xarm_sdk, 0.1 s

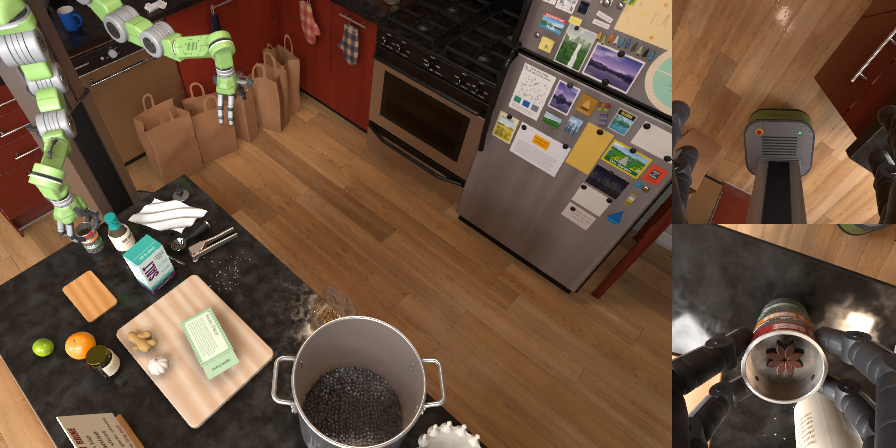R 292 -547 92, 1 0 -100, 26 97 0, 40, tips 19 -27 145, 18 28 145, -18 28 146, -18 -27 146. L 635 -16 221, 0 0 -100, 0 -100 0, 126, tips 18 74 147, 18 -74 147, -18 -74 147, -18 74 147. Base. Camera 1233 -1288 1324, -10 60 -79, 98 19 2
right.set_servo_cartesian([292.5, -546.9, 91.6, 179.9, 0.3, 164.8])
right.set_gripper_position(267)
right.move_thumb(19.3, -27.4, 145.4)
right.move_index(18.4, 28.3, 145.5)
right.move_middle(-18.4, 27.6, 145.8)
right.move_ring(-18.4, -27.2, 145.6)
left.set_servo_cartesian([635.3, -16.4, 221.1, -180.0, 0.1, 0.0])
left.set_gripper_position(850)
left.move_thumb(18.4, 74.0, 146.6)
left.move_index(18.4, -74.1, 146.5)
left.move_middle(-18.4, -74.1, 146.5)
left.move_ring(-18.4, 74.1, 146.5)
base.move(0.0, 0.0, 0.0)

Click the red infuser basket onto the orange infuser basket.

right.set_servo_cartesian([292.0, -546.4, 88.3, 179.8, 0.3, 164.8])
right.set_gripper_position(167)
right.move_thumb(18.5, -2.9, 136.1)
right.move_index(19.4, -8.7, 128.7)
right.move_middle(-17.4, -8.4, 129.8)
right.move_ring(-17.4, 8.8, 129.6)
left.set_servo_cartesian([635.6, -17.1, 220.9, -180.0, 0.0, 0.0])
base.move(0.1, 0.1, 0.0)
